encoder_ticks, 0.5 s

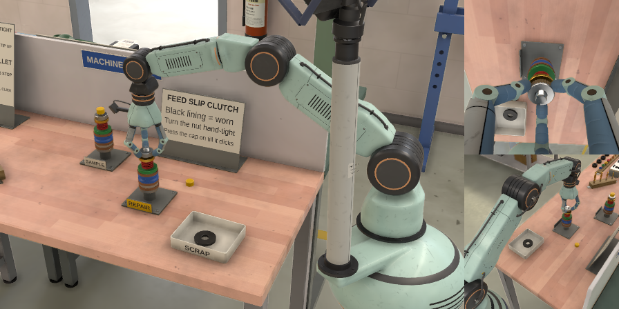R joints -38 47 55 -3 73 118, 516 398 166, 1 1 -100, 18 -98 -1, 33, tips 0 -26 145, 21 12 145, -21 13 145. Torso joints 308. Base. Camera -838 962 1000, 73 -46 -50, -52 -85 1
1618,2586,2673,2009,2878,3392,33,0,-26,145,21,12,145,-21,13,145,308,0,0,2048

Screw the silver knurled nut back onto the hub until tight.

1618,2585,2672,2012,2881,3786,19,0,-13,139,2,3,135,-5,1,136,308,0,0,2048
